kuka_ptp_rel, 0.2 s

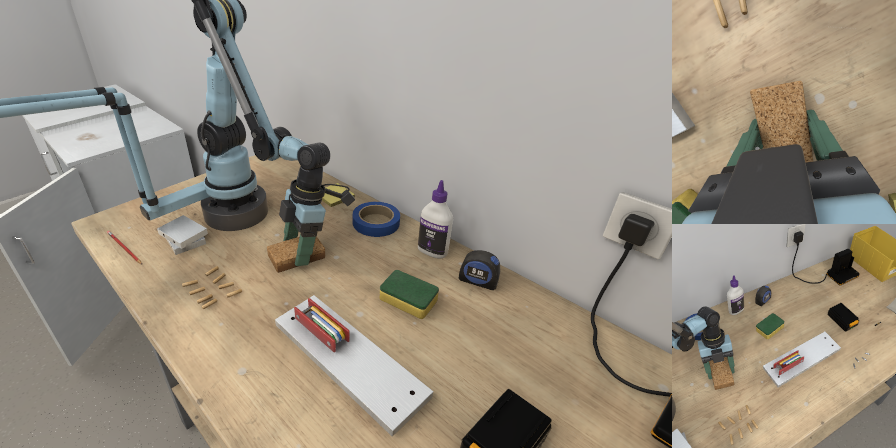R joints -12 13 155 -13 96 118, 243 3 20, -6 -25 -97, -96 28 -1, 63. Camera 856 -410 596, -62 54 -57, 66 75 -2

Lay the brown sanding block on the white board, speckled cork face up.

PTP_REL {A1 0.61, A2 -4.19, A3 -5.27, A4 0.11, A5 -0.50, A6 -2.56}
GRIP(53.0)
